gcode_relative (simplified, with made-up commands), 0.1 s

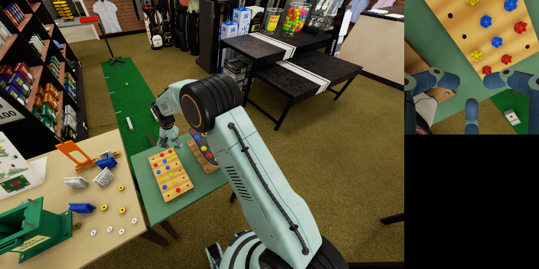R 552 170 130, -1 0 -100, 81 59 -1, 34, tips 0 -25 132, 22 12 132, -21 12 133. Base. Camera 45 184 773, 62 -22 -76, -34 -94 0

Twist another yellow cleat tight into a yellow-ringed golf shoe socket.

G91 G1 X-0.1 Y2.8 Z-14.4 A-0.3 B0.1 C11.4 S33.5
